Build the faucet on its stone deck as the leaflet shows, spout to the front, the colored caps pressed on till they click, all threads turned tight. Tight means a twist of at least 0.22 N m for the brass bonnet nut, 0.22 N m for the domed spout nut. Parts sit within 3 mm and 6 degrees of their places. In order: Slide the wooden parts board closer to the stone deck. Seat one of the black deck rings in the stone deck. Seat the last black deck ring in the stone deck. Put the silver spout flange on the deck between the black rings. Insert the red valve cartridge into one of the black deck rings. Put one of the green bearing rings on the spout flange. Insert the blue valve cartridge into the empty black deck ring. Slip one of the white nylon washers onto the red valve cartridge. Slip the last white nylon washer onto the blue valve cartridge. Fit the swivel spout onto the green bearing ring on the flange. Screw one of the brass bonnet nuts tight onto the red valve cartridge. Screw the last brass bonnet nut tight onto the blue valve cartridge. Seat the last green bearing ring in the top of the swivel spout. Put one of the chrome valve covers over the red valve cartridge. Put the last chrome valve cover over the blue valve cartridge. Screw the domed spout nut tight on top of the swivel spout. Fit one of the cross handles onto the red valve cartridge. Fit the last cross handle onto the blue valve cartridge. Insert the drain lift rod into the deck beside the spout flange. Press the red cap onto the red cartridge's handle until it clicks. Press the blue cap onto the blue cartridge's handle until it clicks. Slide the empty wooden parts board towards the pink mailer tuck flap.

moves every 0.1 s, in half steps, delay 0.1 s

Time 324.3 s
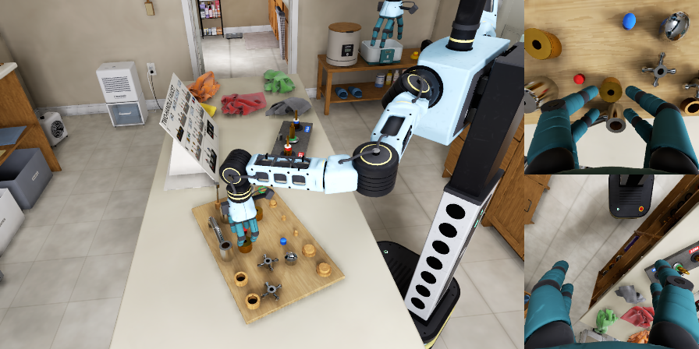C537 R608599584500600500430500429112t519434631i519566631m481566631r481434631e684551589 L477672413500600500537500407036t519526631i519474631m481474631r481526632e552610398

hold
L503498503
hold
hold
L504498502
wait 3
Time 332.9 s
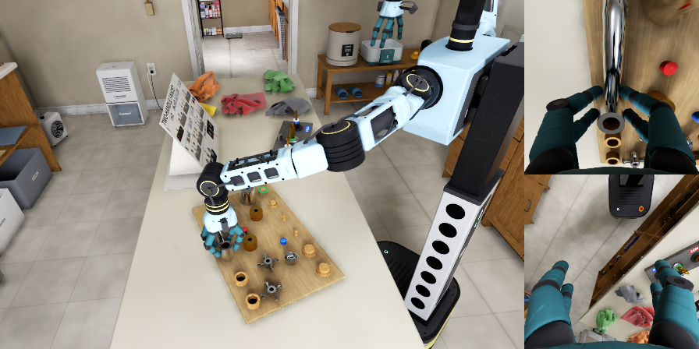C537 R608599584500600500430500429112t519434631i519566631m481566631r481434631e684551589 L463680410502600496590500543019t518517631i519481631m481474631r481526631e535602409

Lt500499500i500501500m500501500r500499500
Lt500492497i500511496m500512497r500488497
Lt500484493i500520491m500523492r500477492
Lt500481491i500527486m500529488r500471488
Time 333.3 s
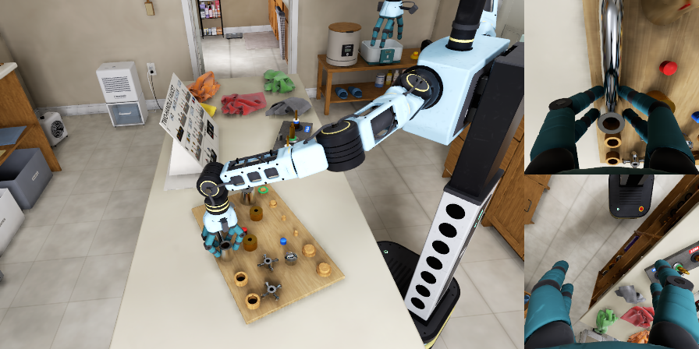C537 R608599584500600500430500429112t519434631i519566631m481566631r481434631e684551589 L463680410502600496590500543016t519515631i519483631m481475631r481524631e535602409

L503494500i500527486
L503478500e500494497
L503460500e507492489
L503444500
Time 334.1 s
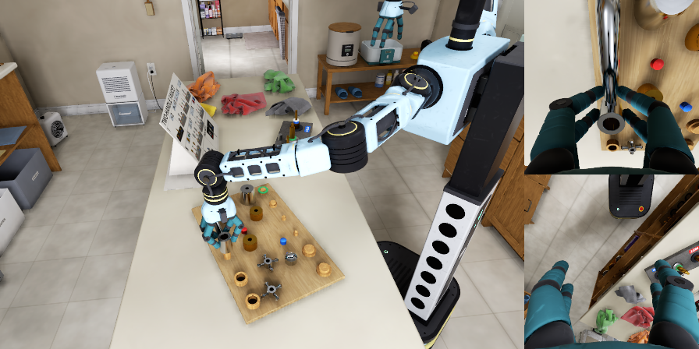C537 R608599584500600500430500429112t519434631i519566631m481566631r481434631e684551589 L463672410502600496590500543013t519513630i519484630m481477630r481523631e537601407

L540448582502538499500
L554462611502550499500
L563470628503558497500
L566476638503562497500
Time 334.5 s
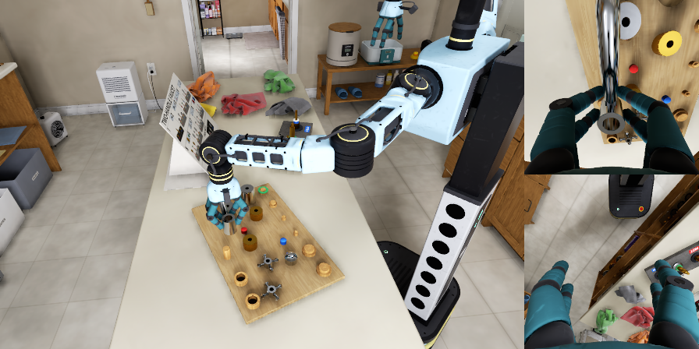C537 R608599584500600500430500429112t519434631i519566631m481566631r481434631e684551589 L467663420502600496596500528013t519513630i519484630m481477630r481523631e541602404

L566478641505564496500
L567480642505564496500
L567478642505564496500
L570478642505564496500
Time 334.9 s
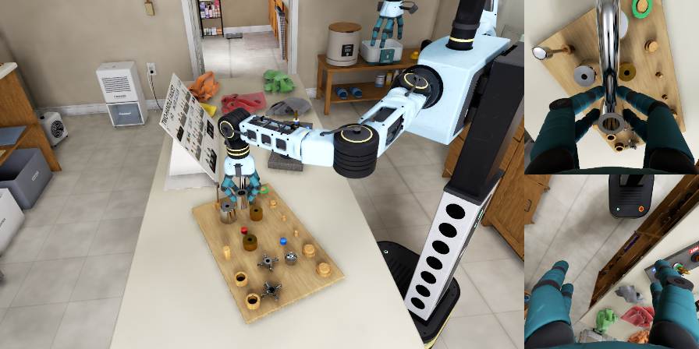C537 R608599584500600500430500429112t519434631i519566631m481566631r481434631e684551589 L477659442501600496600499495013t519513630i519484630m481477630r481523631e541601403

L570478642505564496500
L570480642505566496500
L570480642505566496500
L569480641503564497500
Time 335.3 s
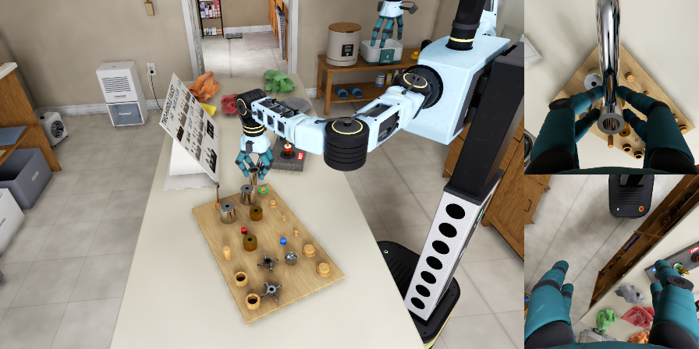C537 R608599584500600500430500429112t519434631i519566631m481566631r481434631e684551589 L485656461501600497594498465013t519513630i519484630m481477630r481523631e536599408

L569480641503564497500
L569478641505564496500
L570480642505566496500e447468592
L570478642505564496500e449464601
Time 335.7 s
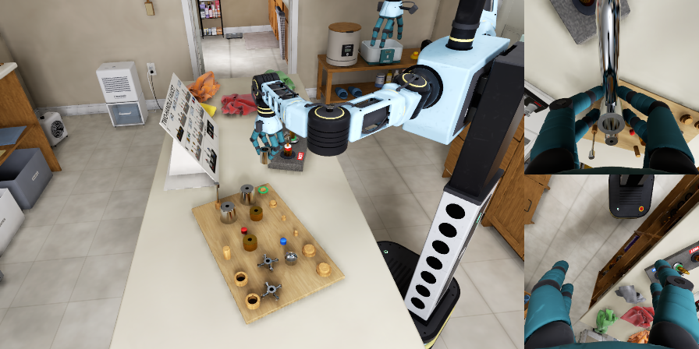C537 R608599584500600500430500429112t519434631i519566631m481566631r481434631e684551589 L497653486501600497573497432013t519513630i519484630m481477630r481523631e528596418

L569478641504564499500e453462612
L569478641504564499500e460466617
L569480641504566499500e468468624
L569480641503566497500e476474630
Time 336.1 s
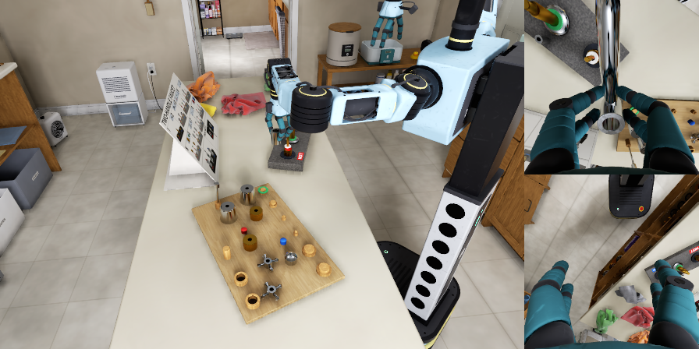C537 R608599584500600500430500429112t519434631i519566631m481566631r481434631e684551589 L506650508501600498545498411013t519513630i519484630m481477630r481523631e520590434

L569480641503564497500e485478635
L566482638503562497500e495480634
L562488630504558499500e505486627
L551510604504548499500e508498603
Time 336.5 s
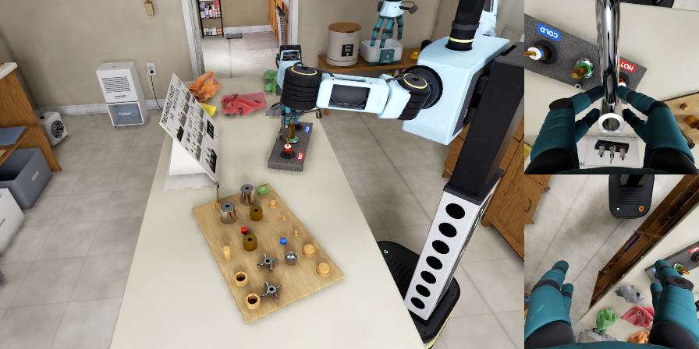C537 R608599584500600500430500429112t519434631i519566631m481566631r481434631e684551589 L516647530501600498512498401013t519513630i519484630m481477630r481523631e517586455

L538532573504534499500e508510574
L522540539
L511534517
L504522505502504499500
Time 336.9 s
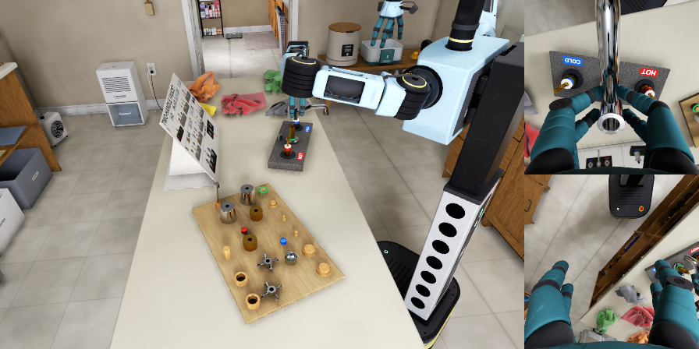C537 R608599585500600500430500429112t519434631i519566631m481566631r481434631e684552589 L523650544501600499490499400013t519513630i519484630m481477630r481523631e518586468

L503512500
hold
hold
hold
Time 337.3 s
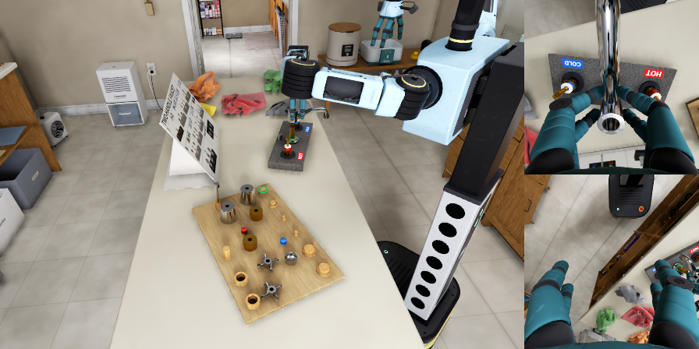C537 R608599584500600500430500429112t519434631i519566631m481566631r481434631e684552589 L523653545501600500489500401013t519513630i519484630m481477630r481523631e518588469

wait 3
L500498497
hold
hold
L500506494500500497500
L499514493500502497500t499484493i501527486m501527489r501473489
L500526494
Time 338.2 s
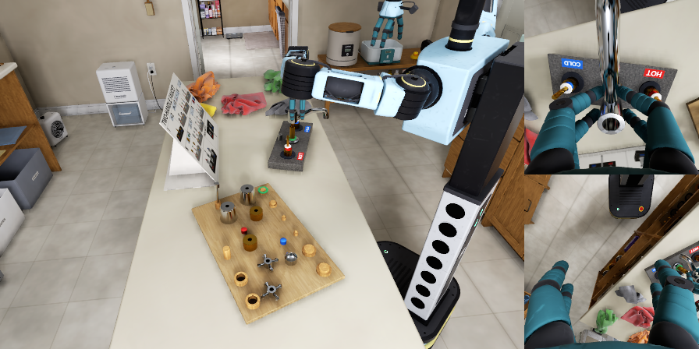C537 R608599584500600500430500429112t519434631i519566631m481566631r481434631e684552589 L523654545502600500488500401013t519513630i519484630m481477630r481523631e518588469

L500534497
L502544499
L502550499
L503556497
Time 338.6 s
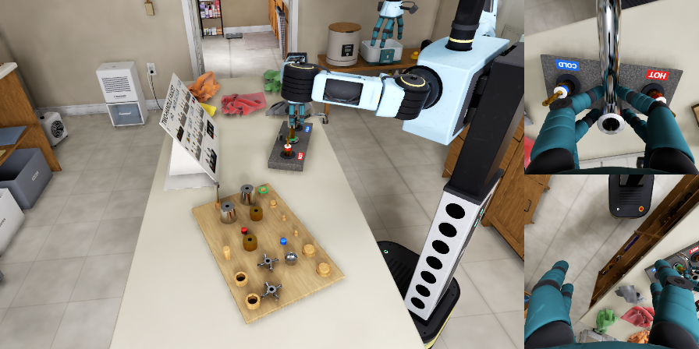C537 R608599584500600500430500429112t519434631i519566631m481566631r481434631e684552589 L523660545503600500488500401013t518513630i519484630m481477630r481522631e518590469

L500556497
L502552496
L500542497t500488495i501521490m501521493r501479492e501516507
L502528496t500496498i500507497m500507498r500493498e501506504
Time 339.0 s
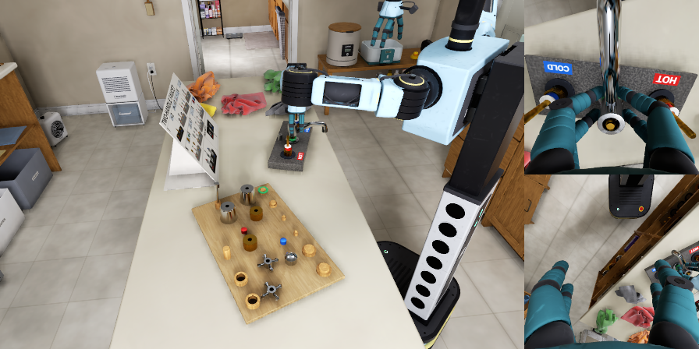C537 R608599584500600500430500429112t519434631i519566631m481566631r481434631e684552589 L523669545503600500488500401013t518513630i519484630m481477630r481522631e517594470

Lt500501500i500499500m500499500r500501500
Lt500503500i500497500m500497500r500503500
Lt500505500i500495500m500496500r500505500
Lt500514500i500489500m500491500r500511500
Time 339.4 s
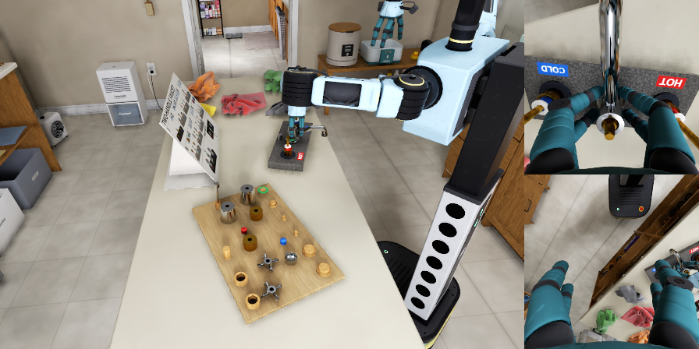C537 R608599584500600500430500429112t519434631i519566631m481566631r481434631e684552589 L523671544503600500488500401018t518516631i519482631m481473631r481525631e517595471

Lm500490500r500507500
Lt500508500m500495500r500501500
L502496499i500497500m500502500
L502484499m500506500
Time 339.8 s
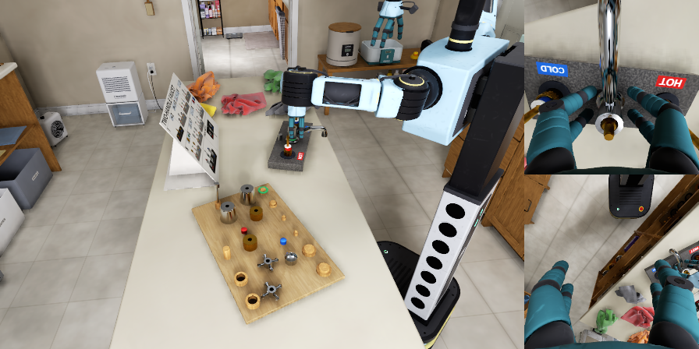C537 R608599584500600500430500429112t519434631i519566631m481566631r481434631e684552589 L523671544503600500488500401040t518528631i519472631m481466631r481531631e517595471

L502468499
L502444499500500503500
L502426499
L502424499501500504500
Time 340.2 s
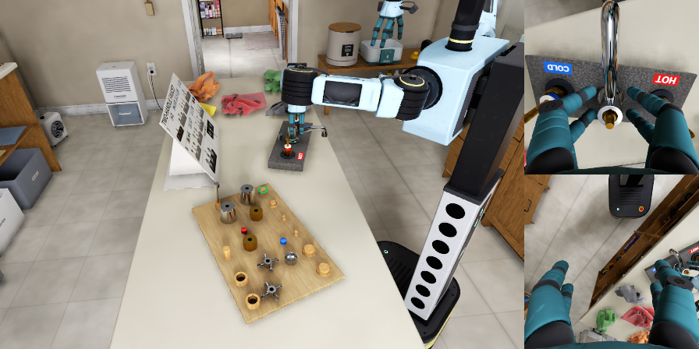C537 R608599584500600500430500429112t519434631i519566631m481566631r481434631e684552589 L523666544502600500488500401041t518528631i519472631m481471631r481529631e517594470

L502432499
L502454499500500503500
hold
hold
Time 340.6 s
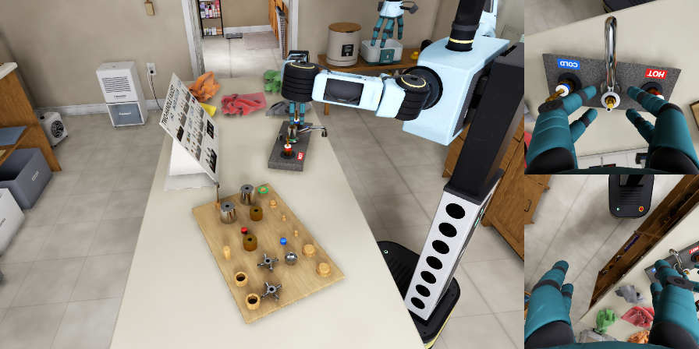C537 R608599584500600500430500429112t519434631i519566631m481566631r481434631e684552589 L523656544500600500488500401041t518528631i519472631m481471631r481529631e517590468

hold
hold
L498486488
L494476474t500495500i500508499m500508499r500492499
L482476442t500498500i500502500m500503500r500497500e494488443
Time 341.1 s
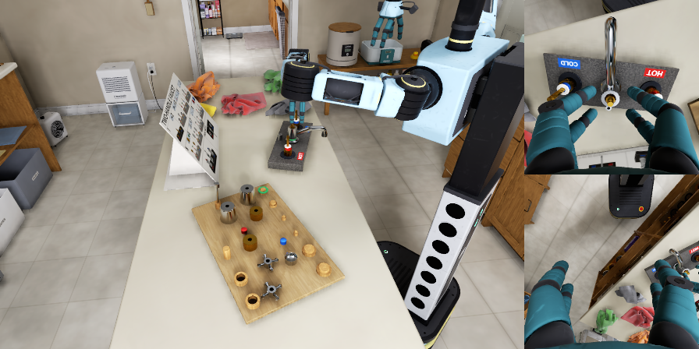C537 R608599584500600500430500429112t519434631i519566631m481566631r481434631e684552589 L523655544500600500488500401041t518528631i519472631m481471631r481529631e518589468

L472484411500498500500t500493499i500511498m500511498r500489498e493492414
L462494383t500501501i500499501m500499501r500501501e497498388
L459498367
L457500361500498500500t500503501
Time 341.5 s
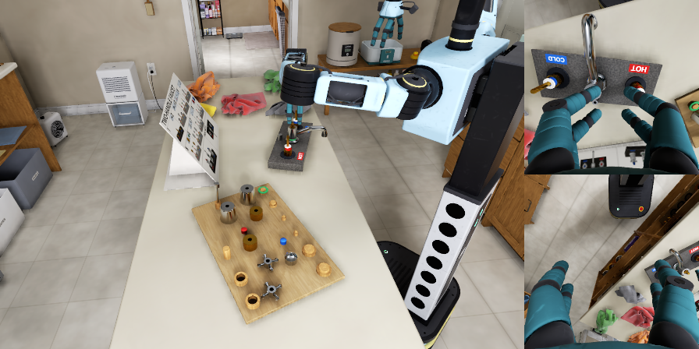C537 R608599585500600500430500429112t519434631i519566631m481566631r481434631e684551589 L519652533500600500488500401029t518523630i519479630m481478630r481522630e517588457

L457500359
L457500359497496500500
L457500359
L456500357
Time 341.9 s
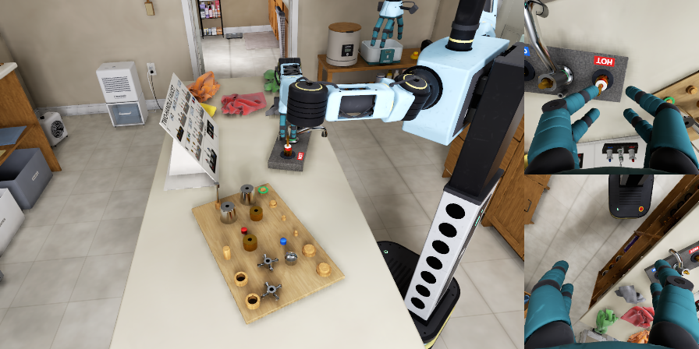C537 R608599584500600500430500429112t519434631i519566631m481566631r481434631e684552589 L512652511500600501489501401035t518526631i519475631m481475631r481526631e520591435

L454500358497498500500
L454500358
L456500357498496501500
L456500357
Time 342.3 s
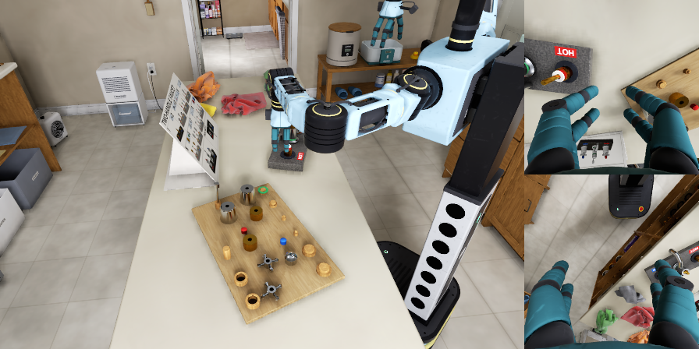C537 R608599584500600500430500429112t519434631i519566631m481566631r481434631e684552589 L505652489500600501491501400035t518526631i519475631m481474631r481526631e529596416

L456500357
L456498357497498500500e569532442
L456498357
L457500359497498500500
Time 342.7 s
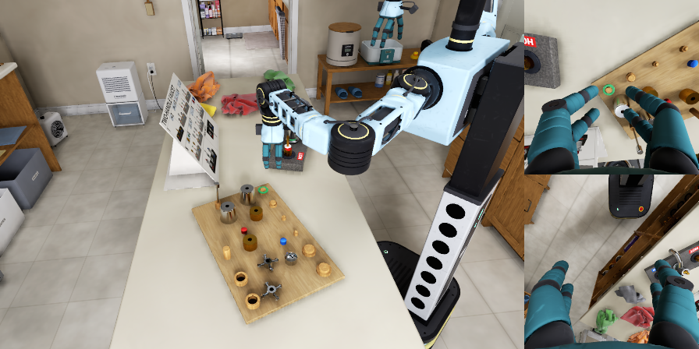C537 R608599584500600500430500429112t519434631i519566631m481566631r481434631e684552589 L497652467500600501492501400035t518526631i519475631m481474631r481526631e541601404

L457502359
L456500357498496501500
L456500357e536512480
L456506357e531514484
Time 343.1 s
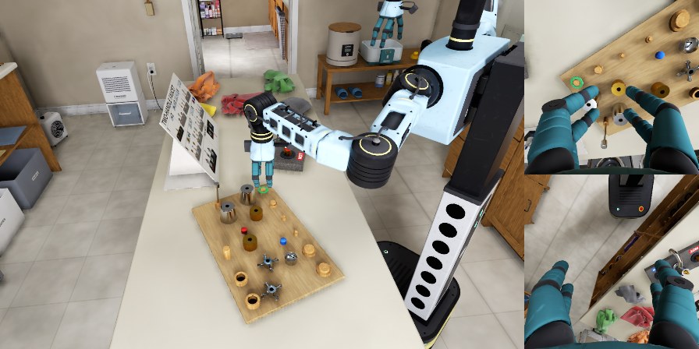C537 R608599584500600500430500429112t519434631i519566631m481566631r481434631e684551589 L490652445500600501493501400035t518526631i519475631m481474631r481526631e550605398

L457518361
L462542377497498500500
L469568398
L479588429
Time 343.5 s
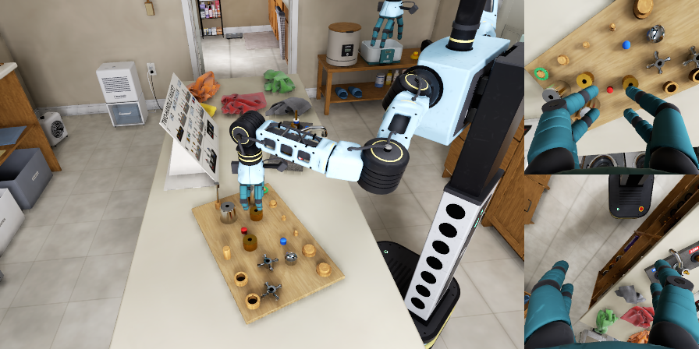C537 R608599584500600500430500429112t519434631i519566631m481566631r481434631e684551589 L483655424501600501494501400035t518526631i519475631m481474631r481526631e554607396

L488592455497498503500
L496574477
L499550490e497508503
L502526496
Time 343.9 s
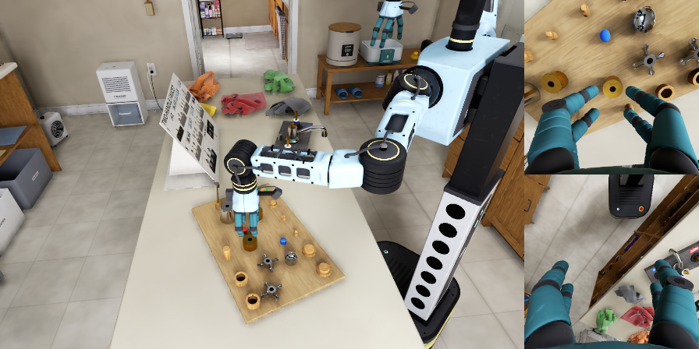C537 R608599584500600500430500429112t519434631i519566631m481566631r481434631e684551589 L480669415501600500495500400035t518526631i519475631m481474631r481526631e554606396

L502512499
hold
hold
hold
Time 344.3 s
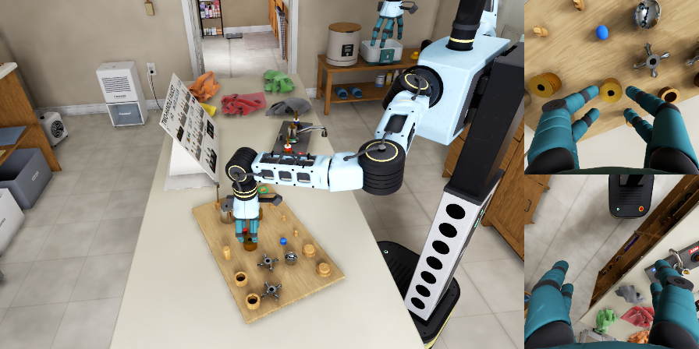C537 R608599584500600500430500429112t519434631i519566631m481566631r481434631e684551589 L480672414500600500495500400035t518526631i519475631m481474631r481526631e554607396

hold
hold
hold
L504498502
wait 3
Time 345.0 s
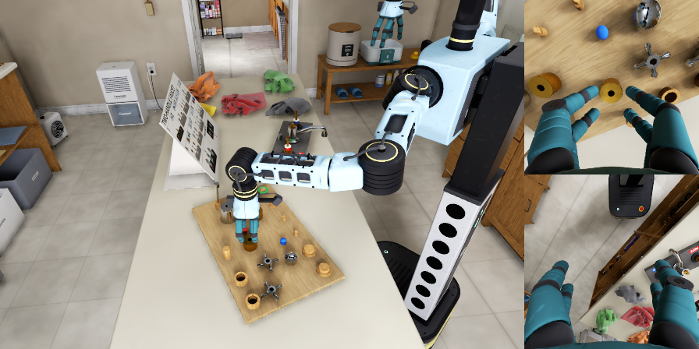C537 R608599584500600500430500429112t519434631i519566631m481566631r481434631e684551589 L480672414500600500495500400035t518526631i519475631m481474631r481526631e554607396

L504520502
L504544502
L503556503
L503552500
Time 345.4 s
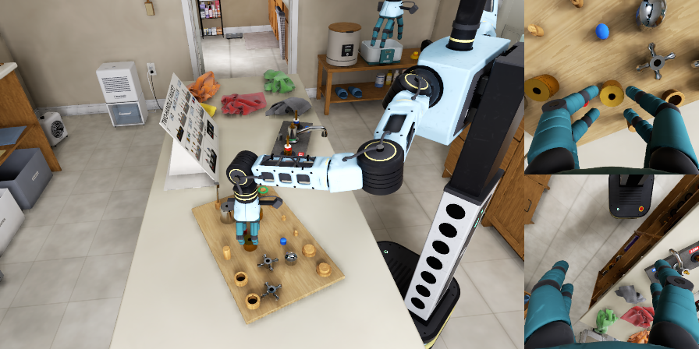C537 R608599584500600500430500429112t519434631i519566631m481566631r481434631e684551589 L480676415500600500495500400035t518526631i519475631m481474631r481526631e554607396

L503534500
hold
L503504500
Lt500494500i500506500m500506500r500494500
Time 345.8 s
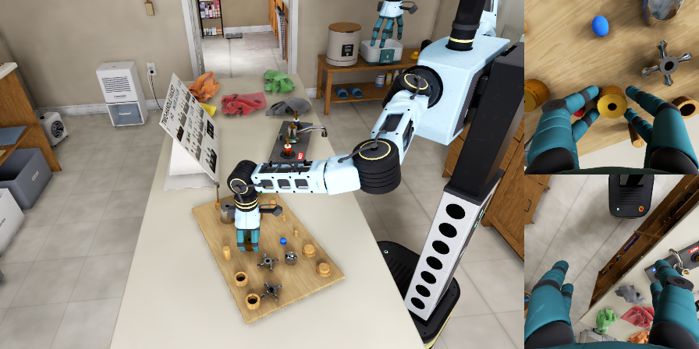C537 R608599584500600500430500429112t519434631i519566631m481566631r481434631e684551589 L480682415500600500495500400035t518526631i519475631m481474631r481526631e552607397

hold
Lt500494500i500506500
Lt500494500i500506500m500506500r500494500
Lt500494500i500506500m500506500r500494500
